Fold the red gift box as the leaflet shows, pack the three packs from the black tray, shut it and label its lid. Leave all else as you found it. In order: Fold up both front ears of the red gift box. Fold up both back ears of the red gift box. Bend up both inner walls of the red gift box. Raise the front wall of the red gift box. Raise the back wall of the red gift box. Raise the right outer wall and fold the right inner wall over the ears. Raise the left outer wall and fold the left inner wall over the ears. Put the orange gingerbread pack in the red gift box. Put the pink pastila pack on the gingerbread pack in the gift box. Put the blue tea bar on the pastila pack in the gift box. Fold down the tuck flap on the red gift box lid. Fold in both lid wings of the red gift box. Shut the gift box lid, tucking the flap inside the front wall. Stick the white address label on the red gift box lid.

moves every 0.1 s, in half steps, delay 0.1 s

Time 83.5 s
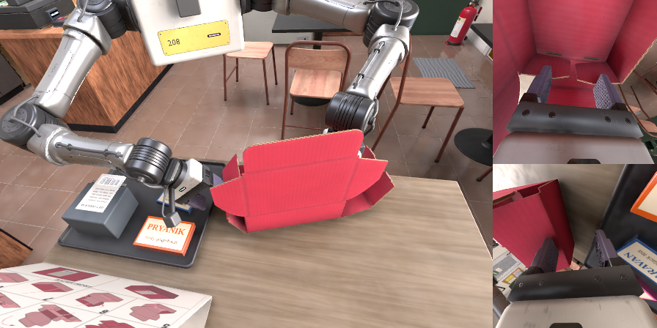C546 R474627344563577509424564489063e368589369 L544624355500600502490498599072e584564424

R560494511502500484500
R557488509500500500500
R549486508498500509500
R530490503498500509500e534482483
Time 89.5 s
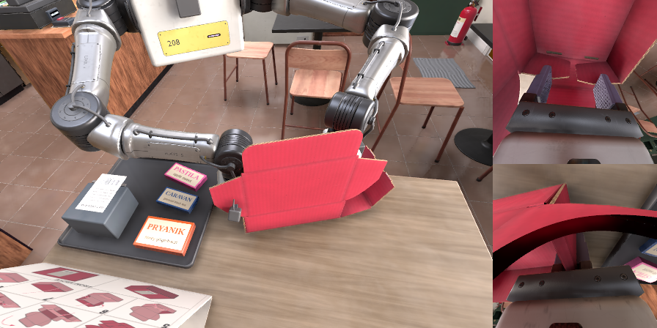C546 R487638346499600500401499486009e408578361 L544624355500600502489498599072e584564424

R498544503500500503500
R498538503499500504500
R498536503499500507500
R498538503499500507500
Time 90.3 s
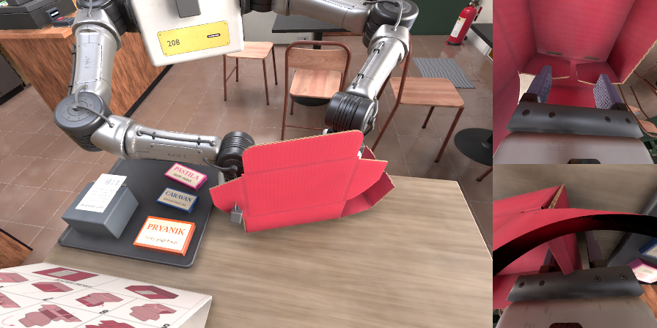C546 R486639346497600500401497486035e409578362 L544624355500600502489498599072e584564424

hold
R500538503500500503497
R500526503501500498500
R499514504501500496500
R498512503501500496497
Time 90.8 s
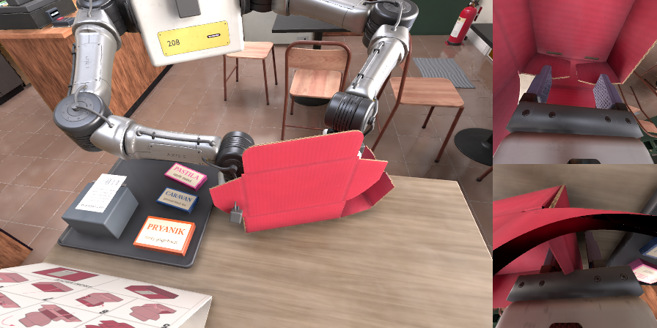C546 R487639346499600500401498485032e409579361 L544624355500600502489498599072e584564424

hold
R498514503500500503497
R498516503
R498522503500500500497
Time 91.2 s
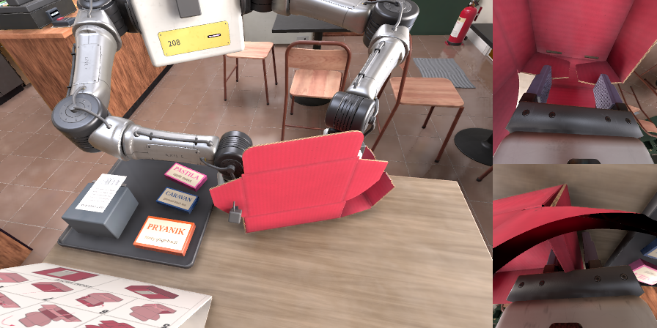C546 R487639346500600500401500485026e408579361 L544624355500600502489498599072e584564424

R498528503
R495536503499500502497e502508504
R495540503500500503500
R495540503500500503497
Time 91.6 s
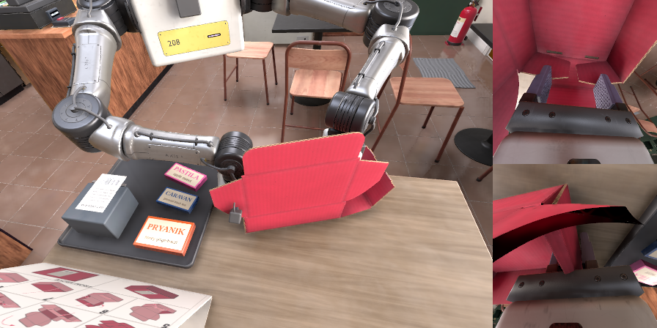C546 R487639346501600500401501485020e408579361 L544624355500600502489498599072e584564424

hold
R495540503500500503497
hold
R495540503500500503497
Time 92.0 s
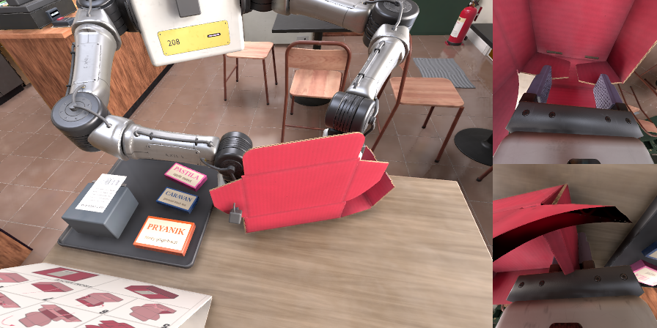C546 R487639346501600500401501485014e408578361 L544624355500600502489498599072e584564424

hold
R495540503499500504524
hold
R496540502499500504500
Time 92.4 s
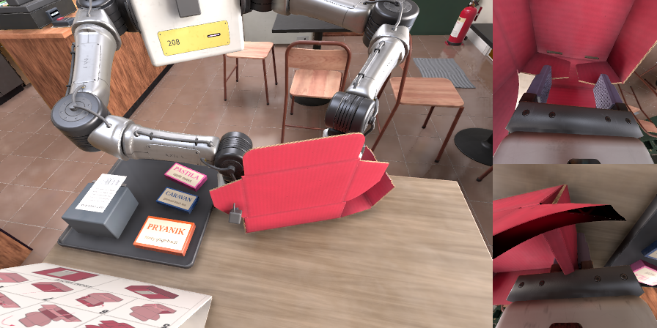C546 R487639346501600500401501485011e408578361 L544624355500600502489498599072e584564424

hold
R496540502499500504500
R496542502499500507500
hold
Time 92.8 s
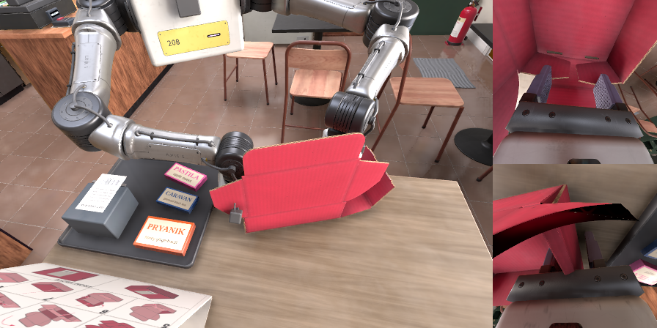C546 R487639346500600500401500485035e409578361 L544624355500600502489498599072e584564424

R498542503498500509500
R498544503
hold
hold
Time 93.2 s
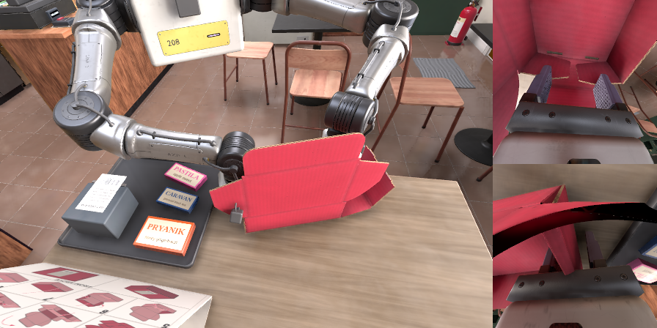C546 R486639346497600500401497485035e409578361 L544624355500600502489498599072e584564424

R499520502500500500497
R499502502501500496500
R499500502501500496500
R497502500
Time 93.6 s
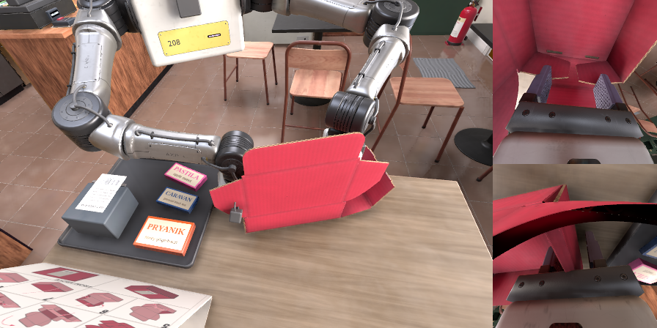C546 R487638346500600500401500485035e408578361 L544624355500600502489498599072e584564424

hold
R499504502500500500497
hold
R499506502500500500497
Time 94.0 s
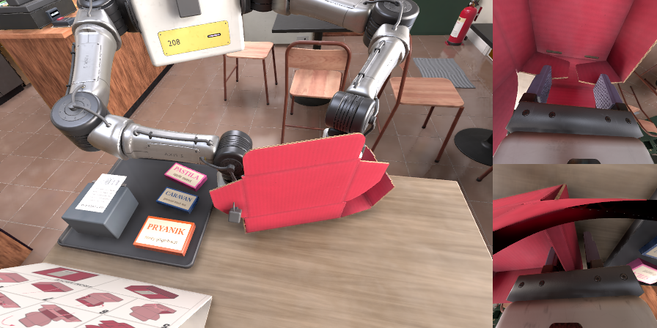C546 R487638346500600500401500485029e407578361 L544624355500600502489498599072e584564424

R499516502
R499524502500500500497
R497532500
R496538502500500503497
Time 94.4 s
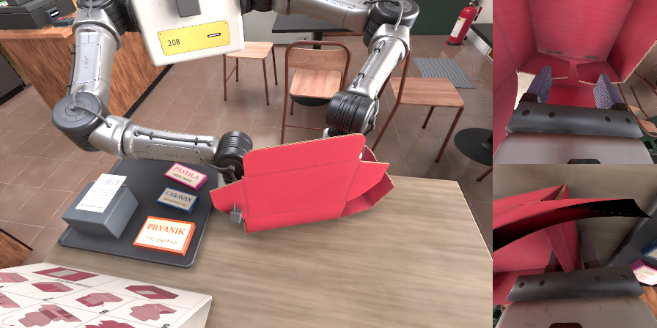C546 R487639346501600500401501485024e408579361 L544624355500600502489498599072e584564424

R494538501500500503500
R494538501500500503497
hold
R492538501499500507497
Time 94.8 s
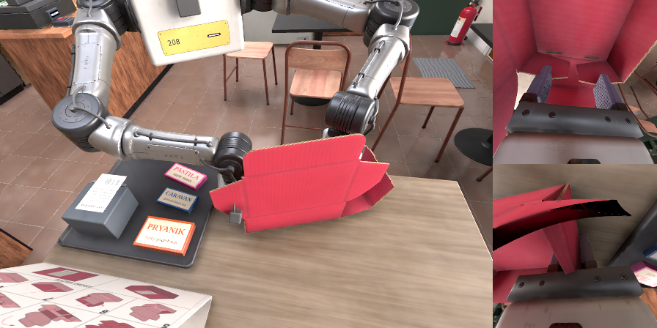C546 R487639346503600500401503485018e407579362 L544624355500600502489498599072e584564424

hold
R492534501499500507497
R492518501
R492500501499500507497
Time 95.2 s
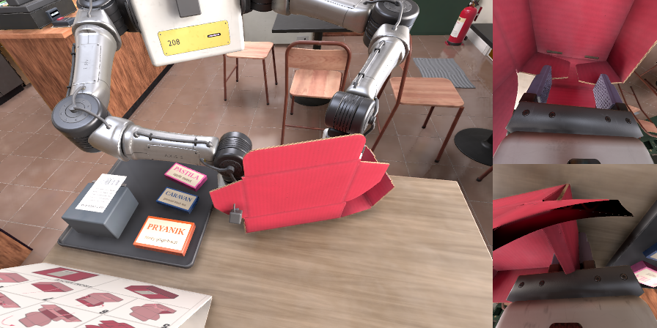C546 R487639346503600501401503485015e407579362 L544624355500600502489498599072e584564424

R493496499499500504497
R494496501500500503497
hold
R499500502499500502497
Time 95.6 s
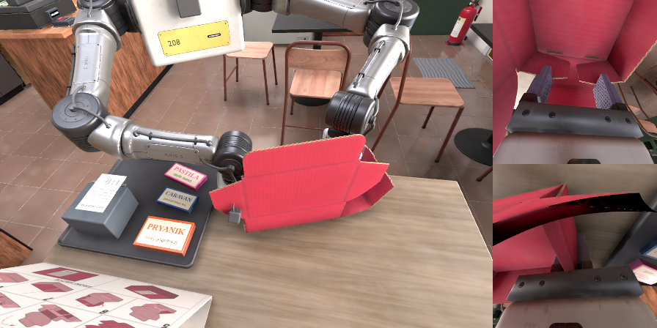C546 R487638345501600500401501485010e407579361 L544624355500600502489498599072e584564424

hold
R500500500500498500500
hold
hold
